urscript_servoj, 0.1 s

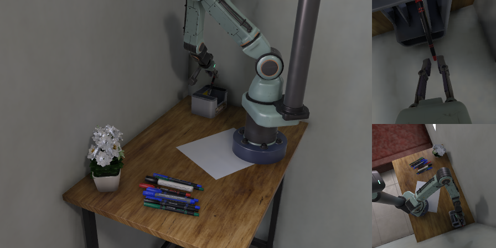R joints 20 41 -35 135 26 0 -99, 62 -345 133, -45 -61 -65, 79 -62 4, 14. Camera 463 1002 661, -19 -86 -47, -98 21 2
servoj([0.3458, 0.7218, -0.6136, 2.3540, 0.4579, -0.0026, -1.7263])
rq_move(216)

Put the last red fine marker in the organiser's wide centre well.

servoj([0.2600, 0.5838, -0.6353, 2.3964, 0.5138, 0.0922, -1.7555])
